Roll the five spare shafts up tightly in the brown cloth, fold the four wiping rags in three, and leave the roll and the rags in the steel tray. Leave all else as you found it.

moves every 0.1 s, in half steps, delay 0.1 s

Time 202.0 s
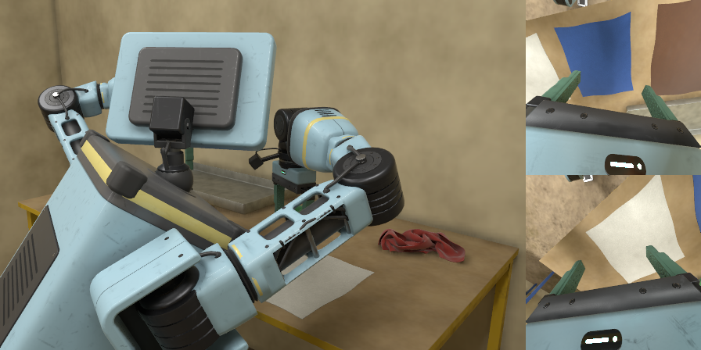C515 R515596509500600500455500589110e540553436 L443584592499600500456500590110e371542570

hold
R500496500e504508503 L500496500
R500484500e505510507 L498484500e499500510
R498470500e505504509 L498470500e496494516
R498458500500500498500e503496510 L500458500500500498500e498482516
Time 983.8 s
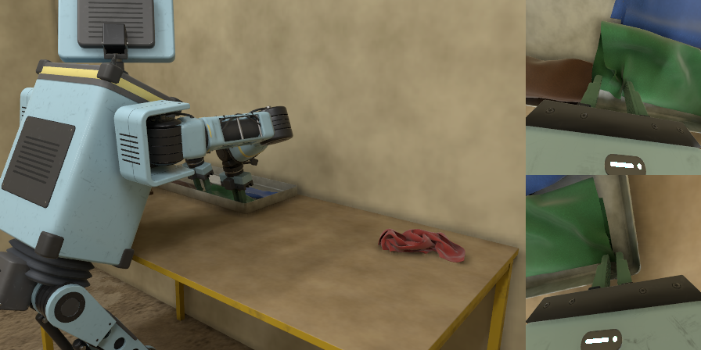C515 R482638661519598511575493434012e507555592 L446638701520595524576500435041e362567704

R502478502 L502480500
R502474502502500502500 L502476502
R501472504502500500511 L502472502
R506464513507498497500 L505462505502500498500
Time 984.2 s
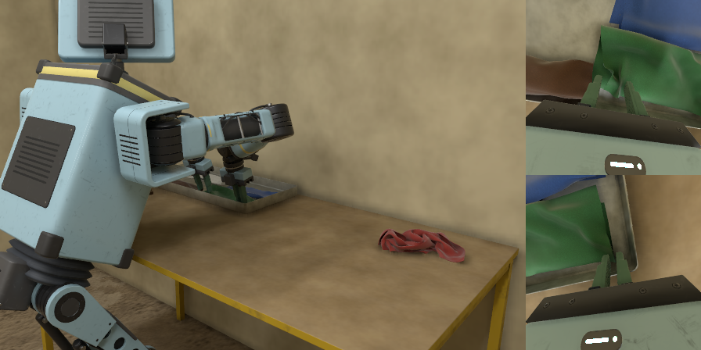C515 R482634662518598512575494434012e508553591 L447634701520595524576500435041e362566705

R511452524513498496524 L509450509503500496500e500472502
R514440528517498494500 L510440512505500495500e500466502
R514440530517498492506 L510440512505500495500
R510450526515500492500 L511450510505500497500
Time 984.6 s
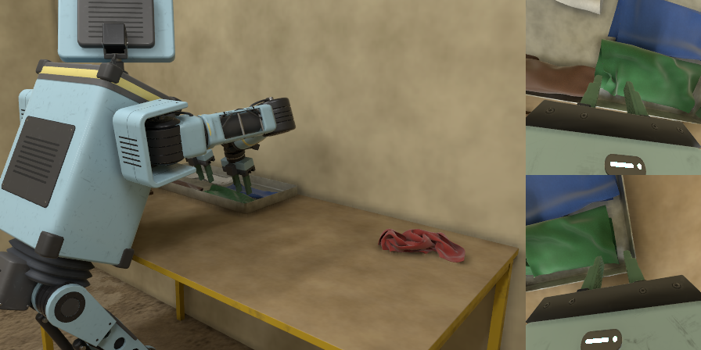C515 R484624666521596520575498434036e508548589 L448624703523594526576500435041e361560705

R508464517511500496500 L509464509504500499500
R504480511e498482498 L503482505502500498500
R501494504502500498500e498490500
L500500500
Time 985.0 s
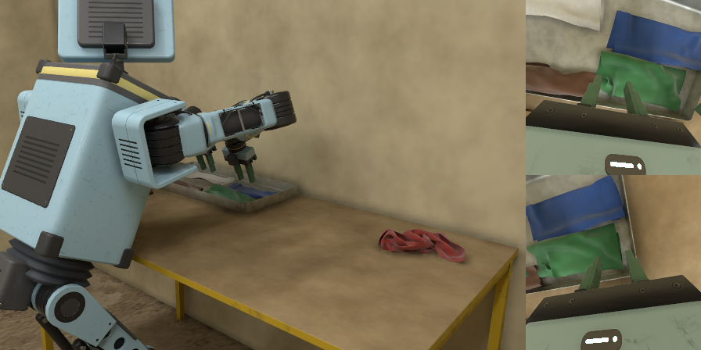C515 R486616670524593528576500435042e508544589 L450616704524593528576500435041e361557705

hold
hold
hold
L499516494498500502496
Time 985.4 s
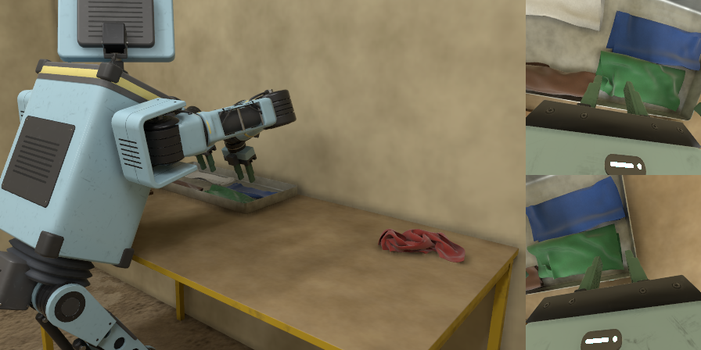C515 R486616670525593529576500434042e508544589 L450616704525593528576500435041e361556705

L498534488497500504488
L497552481495500503500
L495560479495500505494
L495560479495500505500
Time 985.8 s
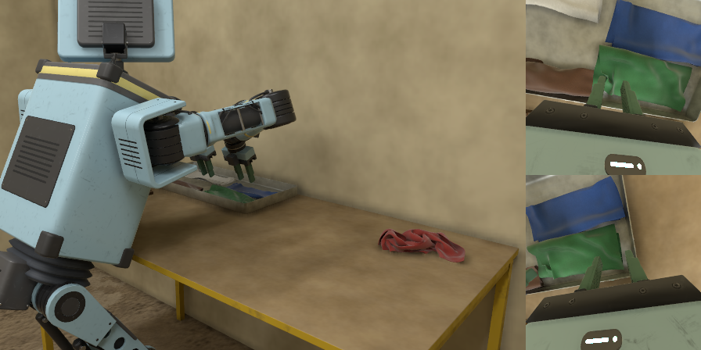C515 R486616670525593529576500434042e508544589 L449622702523594526576500435029e362560705

L497554481495500503500
L497540490
L499530496
L498524500
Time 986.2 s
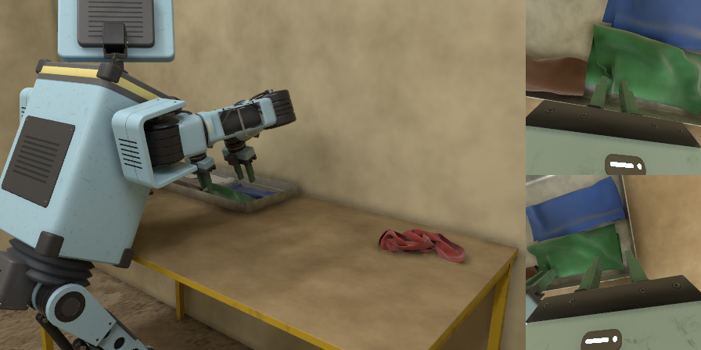C515 R486616670525593529576500434042e508544589 L449633699520595524576500435023e364565704

L500522500
L500518500
L500514500
hold
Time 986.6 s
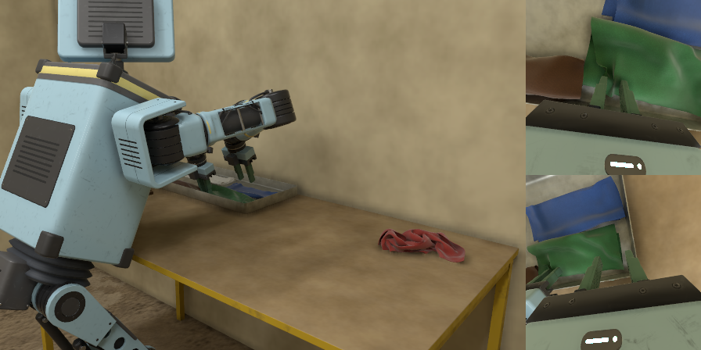C515 R486616670525593529576500434042e508544589 L448638698520595524576500435023e365568704

L498502500500500500506
L496504501
L495502503500500500505
L495502503
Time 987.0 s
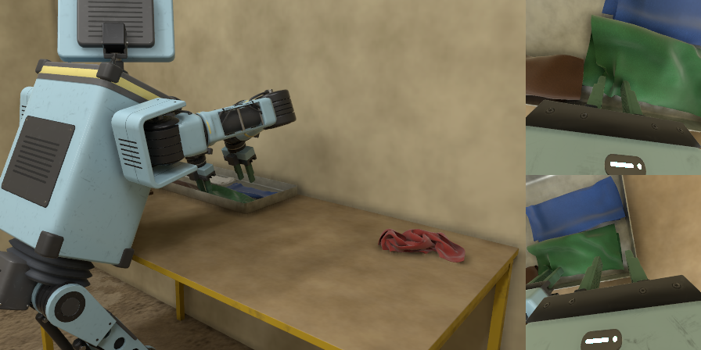C515 R486616670525593529576500434042e508544589 L448638699521595524576500435028e364568704

L495502503500500502505e500492502
L493502503
L493502503500500500504
L493502503
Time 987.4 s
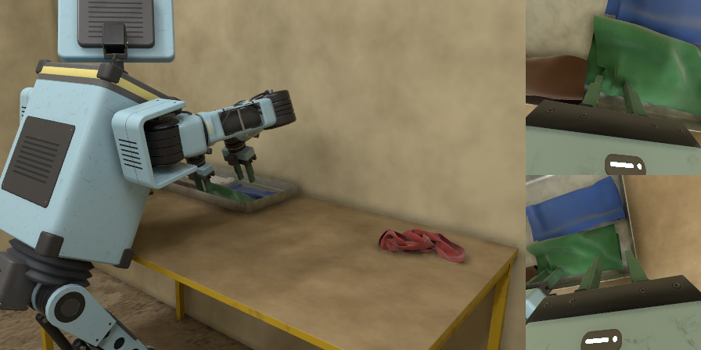C515 R486616670525593528576500434042e508544589 L447639699520595524576500435037e364567704

R500500500 L495502503500500500503
L495502503
hold
L498502502
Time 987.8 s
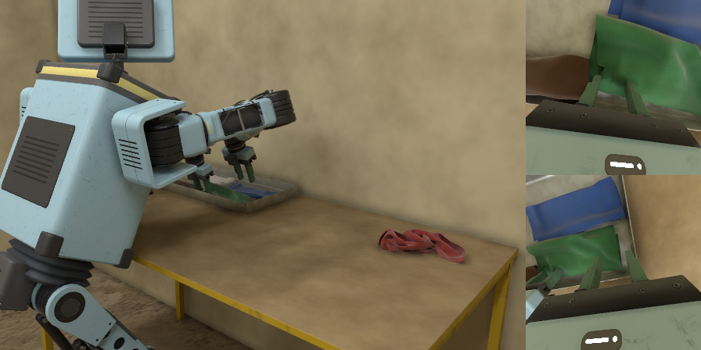C515 R486616670525593529576500434042e508544589 L446638700521595524576500435044e363567704

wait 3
L500498502
L500492502
L502482500
L502474500
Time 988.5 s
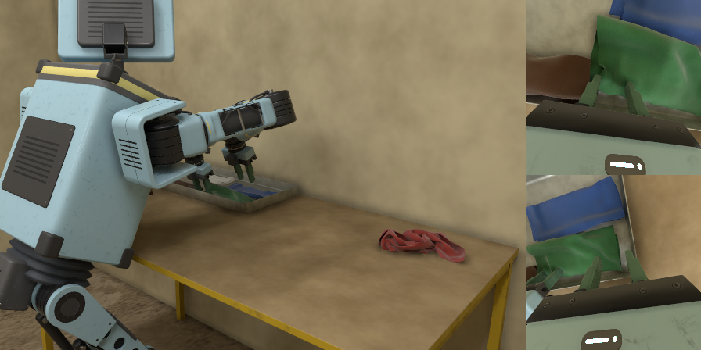C515 R486616670525593529576500434042e508544589 L446638700520595524576500435044e362567704

L502472500
L504470503
L509458505502500498500
L512448512505500497497
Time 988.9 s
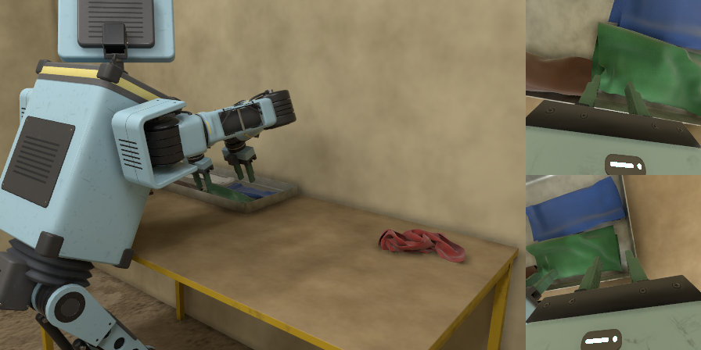C515 R486616670525593529576500434042e508544589 L447632700520595524576500435044e362564705

L514442512505500495497
L514442512505500495500
L512452512505500497500
L509466509
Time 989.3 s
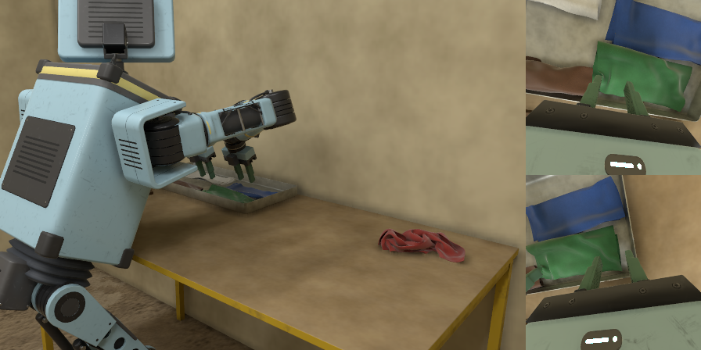C515 R486616670525593529576500434042e508544589 L449620702524593527576500435041e362559705

L505482505502500498500
hold
hold
R504500499500504502500 L506500501
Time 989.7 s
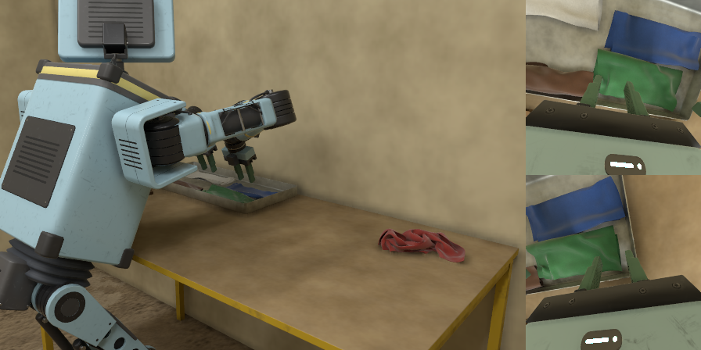C515 R486616670525593529576500434042e508544589 L451615704525593529576500435041e362557705

R510502497500508502500 L514500500
R519502497497516504500 L526502500500500498500e523494495
R527502494497522506500 L536502501503500496500
R533502493499528508500 L544500502505500497500
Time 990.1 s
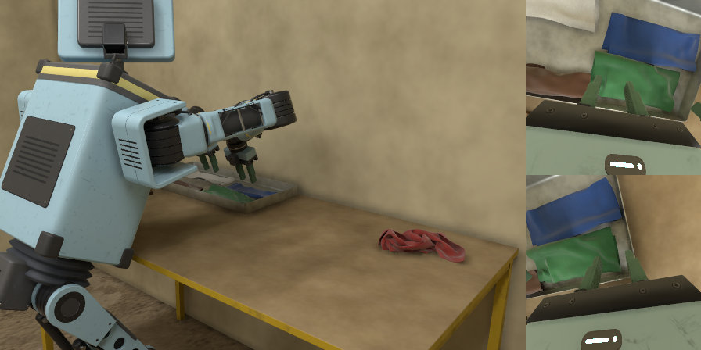C515 R488616670525593526571501430042e509544588 L454616704525592529576500435041e365557705

R538502491499532510500 L550502503505500497500
R540502492497534510500 L554502502
R538502491497534510500e503502496 L554500502505500497500
R538502491497534510500e503502496 L552500502505500497500
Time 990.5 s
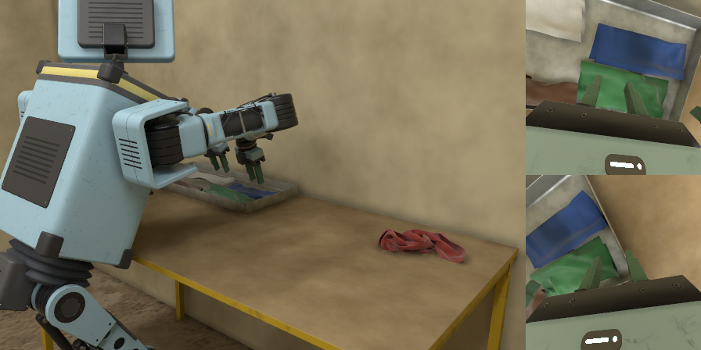C515 R496616668524595519553504415042e510546587 L464616704527591531576500435041e374557702

R538502491497532508500e503504496 L552502502505500497500
R538504491497532508500e503506496 L552502502505500497500
R537502493499534510500e502506498 L554500504505500495500
R538502491499534510500 L554502504
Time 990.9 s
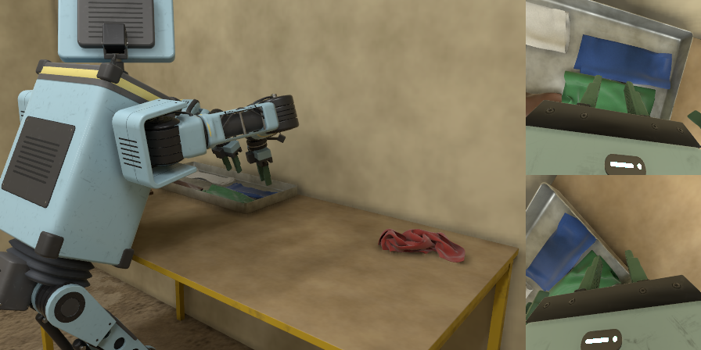C515 R505617666520597510527505404042e511547586 L477616705529589534576500435041e386558696

R538502491497534510500 L552500502505500497500
R538502491497534510500 L552500502505500495500
R535502493497534508500 L552500502505500495500
R537502493497534508500 L552500504505500497500
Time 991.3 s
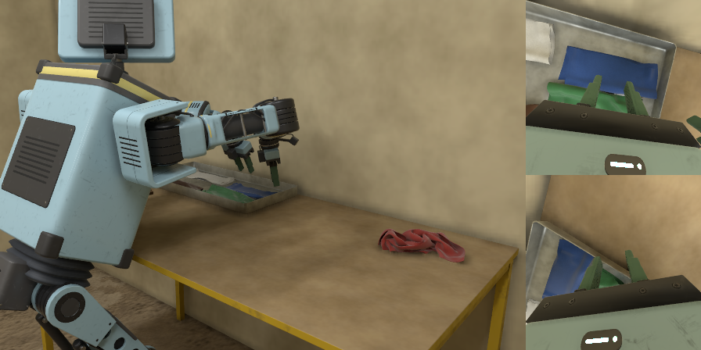C515 R512617665515599504505504400042e511549586 L487616705532588537576500435041e393560692

R535502493497532510500 L552500502505500497500
R533502493499530508500 L548502501505500497500
R527500496499526506500 L540500502
R521500497499518504500 L528500502503500496500
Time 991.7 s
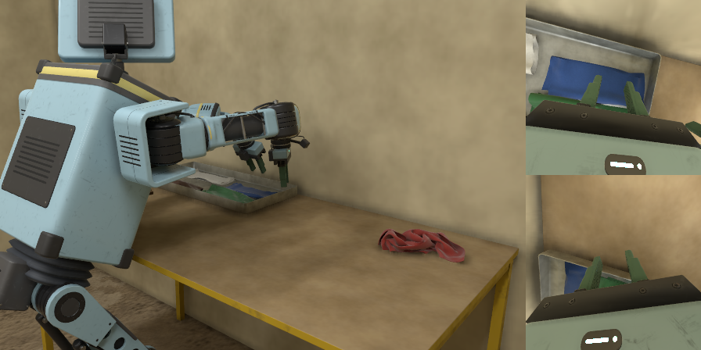C515 R519618663509600500481501402042e511551587 L498616706533586539576500435041e403561684

R512500498499510504500 L518500501
R506500499500506502500
hold
hold
